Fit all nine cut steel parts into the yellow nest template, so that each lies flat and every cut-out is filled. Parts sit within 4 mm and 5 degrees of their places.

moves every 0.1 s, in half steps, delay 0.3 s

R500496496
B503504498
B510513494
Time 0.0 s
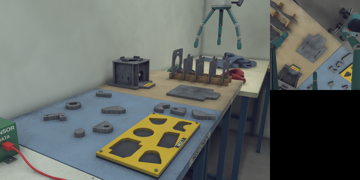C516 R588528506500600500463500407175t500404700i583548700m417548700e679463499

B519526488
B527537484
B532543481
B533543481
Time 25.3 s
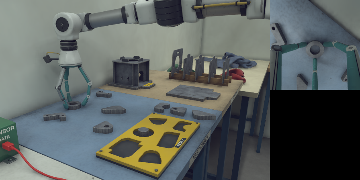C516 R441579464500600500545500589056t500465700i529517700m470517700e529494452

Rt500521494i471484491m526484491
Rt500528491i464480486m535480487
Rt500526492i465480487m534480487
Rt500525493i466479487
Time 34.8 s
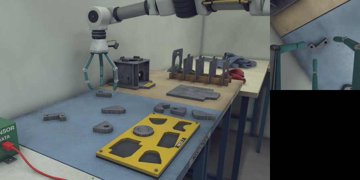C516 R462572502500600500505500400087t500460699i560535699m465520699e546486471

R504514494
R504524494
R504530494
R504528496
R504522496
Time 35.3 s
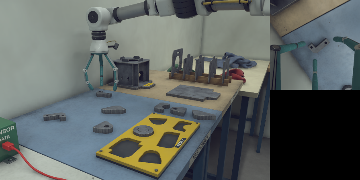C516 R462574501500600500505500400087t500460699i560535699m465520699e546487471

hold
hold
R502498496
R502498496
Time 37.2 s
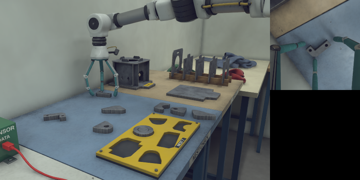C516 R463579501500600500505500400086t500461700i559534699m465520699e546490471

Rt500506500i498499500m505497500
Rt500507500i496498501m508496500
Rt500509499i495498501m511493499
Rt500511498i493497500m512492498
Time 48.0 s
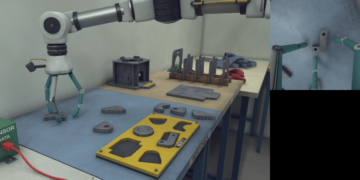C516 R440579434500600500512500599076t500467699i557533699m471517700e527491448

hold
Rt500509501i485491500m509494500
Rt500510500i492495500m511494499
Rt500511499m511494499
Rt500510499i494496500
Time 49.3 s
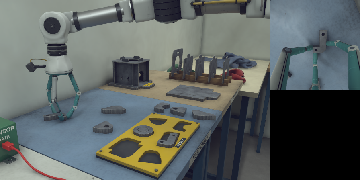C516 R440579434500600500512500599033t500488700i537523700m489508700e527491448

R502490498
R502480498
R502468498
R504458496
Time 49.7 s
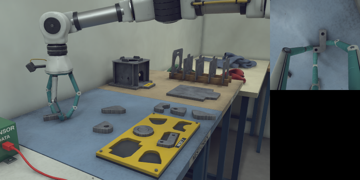C516 R440579434500600500512500599033t500488700i538521700m490507700e527491448

R514452491500498502500
R529450486500494502500
R555452477500486500500e534460546
R581454470500480500500e547452560
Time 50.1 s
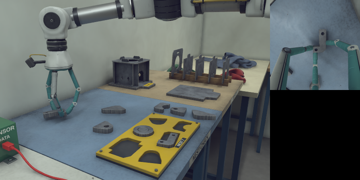C516 R441574434500600500512500599033t500488700i538521700m490507700e528488450

R604458461500474500500
R624464452498470500500
R635470447498468498500
R641474447500466498500
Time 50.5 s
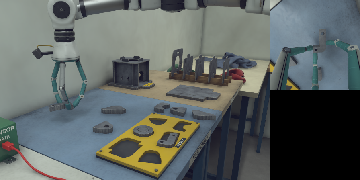C516 R451567430500600501502499600033t500488700i538521700m490507700e535480459

R643478445500464498500
R643484445500464498500e565478551
R643492445500464498500e560484545
R641498445500466498500e554486537
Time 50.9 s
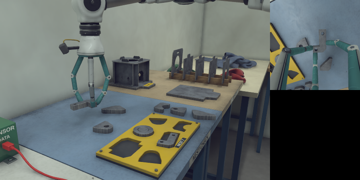C516 R473563422499600500483499599033t500488700i538521700m490507700e547474470

R641506445500466498500e548494532
R641510445498466498500e546500530
R641514447498466498500e541500526
R639516447500466498500
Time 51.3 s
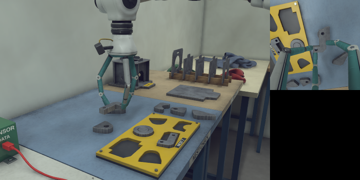C516 R496563413499600501464499593033t500488700i538521700m490507700e556471476

R626520451500468498500
R604522459500474498500
R577526470500480498500
R553526477500486500500
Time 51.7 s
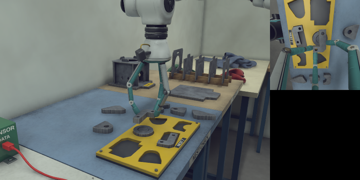C516 R516565406499600500449499586033t500488700i538521700m490507700e560471479

R531520486
hold
hold
R502498496498500498500
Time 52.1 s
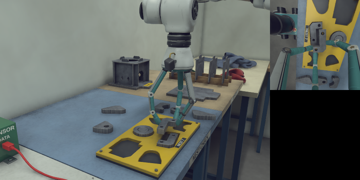C516 R528570402500600500440500580033t500488700i538521700m490507700e561473480

hold
hold
hold
R500502498500504502500
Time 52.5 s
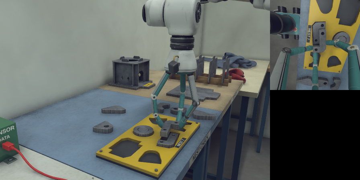C516 R529571401500600500439500579033t500488700i538521700m490507700e561474480

R500506498500506502500
R502512500
R502516498502504500500
R502518498
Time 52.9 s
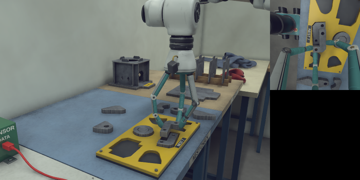C516 R529571401500600499440500580033t500488700i538521700m490507700e561474480

R500518498
R500514498
R500512498
hold
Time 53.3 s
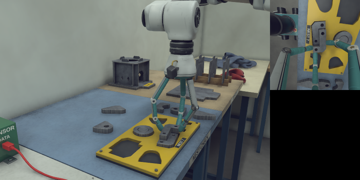C516 R529574401500600500442500581033t500488700i538521700m490507700e560476480

hold
hold
hold
Rt500491500i507504500m495503500
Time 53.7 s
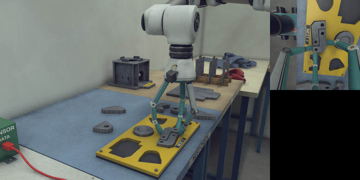C516 R529576402500600500442500581033t500488700i538521700m490507699e559477480

Rt500493499i513507500m491505500
Rt500493498i515509499m491506500
R502498496t500495499i505504499m496502500
Rt500498500i496499499m502498500
Rt500501501i493497500
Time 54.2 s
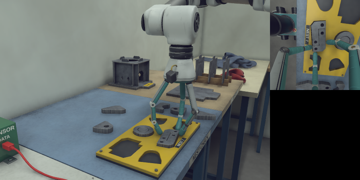C516 R529576402500600500442500581049t500481699i548526701m484510699e559477480

hold
Rm501499500
hold
hold
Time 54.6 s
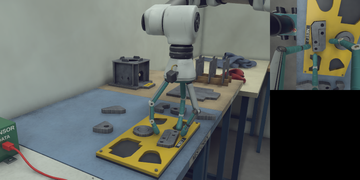C516 R529576401500600500442500581049t500479699i546526700m484510699e559477480

R502488498
R502476500e514484507
R509462510500504500500e531474512
R519456523500508500500
R534456544500514500500
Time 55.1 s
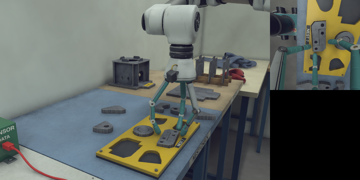C516 R529576401500600500442500581047t500480699i545526700m485509699e559477480

R549458566500522500500
R563466589500528500500
R576478606500534500500
R584494616500536500500e703526548
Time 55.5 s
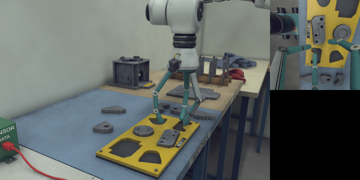C516 R533568408500600500447500585047t500480699i545526700m485509699e570473485

R586506618500538500500
R577516604502534498500
R565522587502530498500
R547526564502522498500
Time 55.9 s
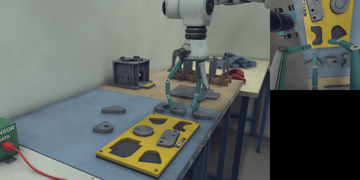C516 R546567426499600499465500594047t500480699i545526700m485509699e601476494

R532528542502514500500
R519520523502508500500
hold
hold
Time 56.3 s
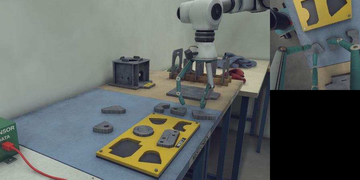C516 R555571439500600499479501598047t500480699i545526700m485509699e622482494

R500500498
hold
hold
Rt500489500i486492500m490506500
hold
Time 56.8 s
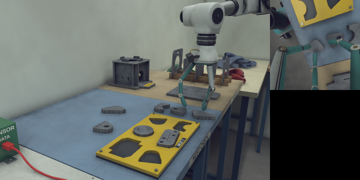C516 R556572440500600500480500598047t500480699i545526700m485509699e624483494

Rt500488500m489506500
Rm492504500
Rm495503500
hold
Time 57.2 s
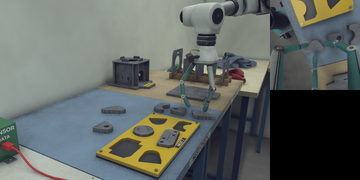C516 R556572440500600500480500598053t500468699i532518700m474515699e624483494

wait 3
R500506496500498500500
R500516494500496500500
R500526492
R500530492
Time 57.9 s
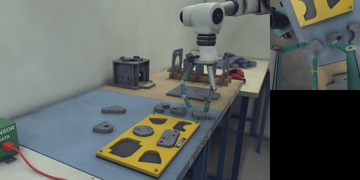C516 R556572440500600500480500598058t500465699i531518700m469518699e624483494

R500528494
R500522496
hold
R502504498
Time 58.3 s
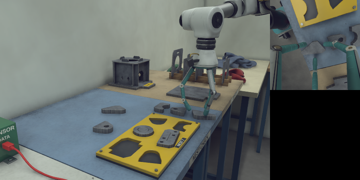C516 R556577440500600500478500598058t500465699i531518700m469518699e622484494

R502500498
hold
hold
Rt500511500i492495500m510494500
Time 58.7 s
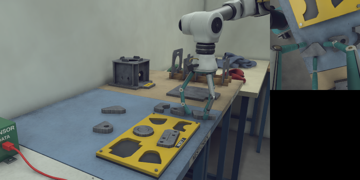C516 R555579440500600500478500598058t500465699i531518700m469518699e622485494

hold
Rm509495500
Rt500505500i496498500m505497500
Rt500507500i494497499m508495500
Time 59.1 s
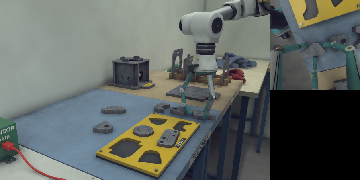C516 R556579440500600500478500598043t500473700i526515700m477513699e622485494

Rt500509499i492496498m511493499
Rt500510498i490495497m513492497
Rt500511497i489494497m514491496
Rt500510496i488494496m513490495
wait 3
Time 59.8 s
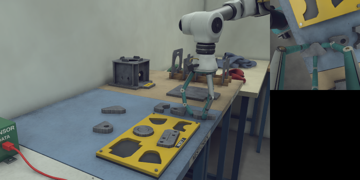C516 R556579440500600500478500598040t500475700i525514700m479513701e622485494

hold
R500490498
R500482498
R500468498
R500458494500498500500
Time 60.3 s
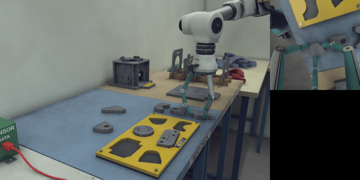C516 R556579440500600500478500598040t500474699i525514699m478513701e622485494

R489454485500494500500
R477450473500488500500
R456452454500478500500e426462502
R437454435500468500500
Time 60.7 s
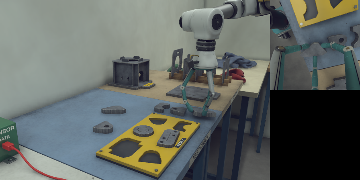C516 R556575440500600500478500598040t500474699i524514699m478513701e623484494

R418458416500458500500
R405462399500450500500
R396470389500446500500e316454459
R392476383500444500500
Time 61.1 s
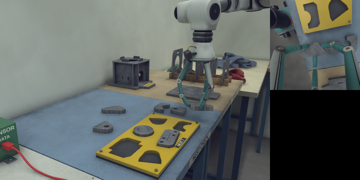C516 R550569434500600500468500595040t500474699i524514699m478513701e612479494

R390488383500442500500
R390498384500442500500
R390508386498442502500e354504419
R390512386498442502500e365510415
